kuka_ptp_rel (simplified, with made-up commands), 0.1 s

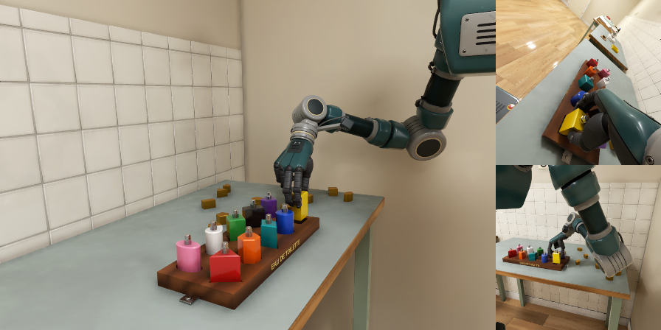R joints 14 27 -32 111 59 -82 -47, 386 -20 80, 0 -1 -100, 2 100 -1, 34, tips 14 22 124, 24 72 126, 5 70 125, -10 43 56, -22 42 51. Torso joints 844. Base. Camera 84 750 316, 49 -85 -18, -87 -49 -3

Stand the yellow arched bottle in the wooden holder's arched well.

PTP_REL {A1 -0.19, A2 -0.06, A3 -0.13, A4 -0.46, A5 -0.15, A6 0.42, A7 -0.41}
GRIP(20.0)
